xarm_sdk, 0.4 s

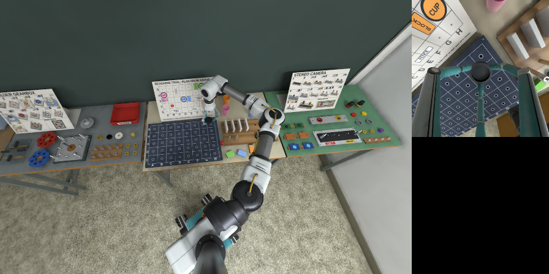R 555 -426 108, 0 0 -100, -99 16 0, 50, tips 0 -31 199, 28 16 199, -28 17 199. Base. Head -36 62. Camera 64 -49 1032, 38 -27 -89, -59 -81 0
arm.set_servo_cartesian([554.5, -426.0, 108.5, 179.7, 0.0, -99.5])
arm.set_gripper_position(245)
arm.move_thumb(0.0, -30.6, 198.7)
arm.move_index(27.7, 16.1, 199.3)
arm.move_middle(-27.5, 16.8, 199.3)
base.move(0.0, 0.0, 0.0)
head.move(-36.1, 62.1)

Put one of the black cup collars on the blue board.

arm.set_servo_cartesian([591.9, -398.8, 63.1, 180.1, 0.0, -90.5])
arm.set_gripper_position(173)
arm.move_thumb(0.0, -15.4, 194.8)
arm.move_index(6.2, 3.9, 192.6)
arm.move_middle(-5.9, 4.1, 192.7)
head.move(-36.0, 62.1)
